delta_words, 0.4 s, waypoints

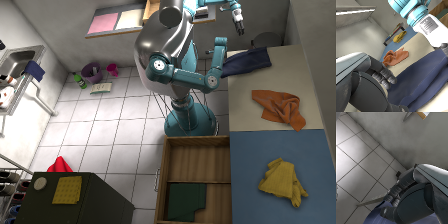R 52 1272 1257, -3 97 -25, 12 25 96, 7, tips 15 36 124, 21 58 126, 4 58 125. L 194 1168 1405, 6 94 -35, -16 35 92, 45, tips 15 -17 124, 21 -77 126, 4 -77 125. Base. Camera 2121, -19 79 58, 97 24 0

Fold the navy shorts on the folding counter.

R right 2 down 1 away 1 tipaway 3 open 13t501494500i499506499m500506500 L right 0 open 1t500499500i500500500m500501500 B500500500
